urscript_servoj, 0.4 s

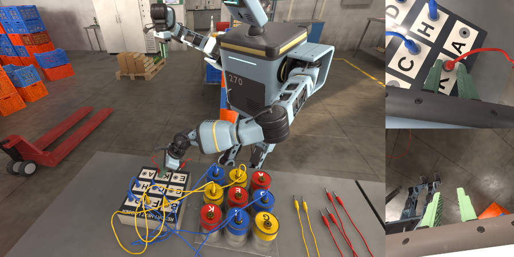R joints 143 75 -94 115 116 -115 46, 329 -387 438, 0 1 -100, 0 -100 -1, 26. L joints 93 21 -102 72 66 -41 34, 639 66 91, 48 -29 -83, -51 -86 1, 26. Torso joints 489. Base. Camera 819 614 710, -44 -68 -58, -82 57 -4
servoj([2.5032, 1.3051, -1.6389, 2.0125, 2.0182, -2.0057, 0.8070]) # right
rq_move(194) # right
servoj([1.6262, 0.3640, -1.7793, 1.2635, 1.1513, -0.7211, 0.5888]) # left
rq_move(194) # left
set_torso([0.489])
set_base([0.000, 0.000, 0.0000])

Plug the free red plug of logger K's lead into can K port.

servoj([2.5015, 1.3057, -1.6403, 2.0152, 2.0180, -2.0040, 0.8085]) # right
servoj([1.6731, 0.4590, -1.7669, 1.4336, 1.1216, -0.7833, 0.6554]) # left
set_base([0.000, 0.000, 0.0004])
